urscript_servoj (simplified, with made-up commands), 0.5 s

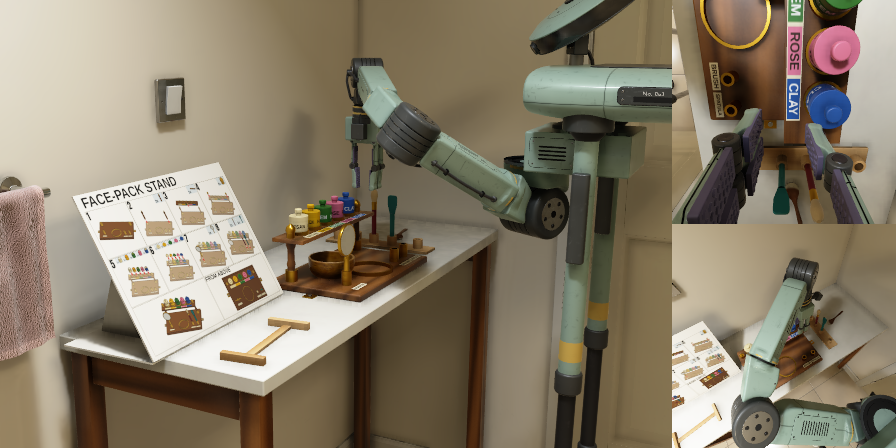R joints -61 117 65 108 56 103 34, 621 -11 992, 0 1 -100, 100 -1 0, 36. Torso joints 544. Base. Camera -208 1742 1324, 45 -87 -22, -89 -46 0
servoj([-1.0696, 2.0413, 1.1356, 1.8816, 0.9813, 1.7975, 0.6009])
rq_move(179)
set_torso([0.544])
set_base([0.000, 0.000, 0.0000])

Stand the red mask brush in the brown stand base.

servoj([-0.6701, 2.0340, 1.2236, 1.6926, 1.0583, 1.8203, 0.4164])
set_base([0.000, 0.000, -0.0002])
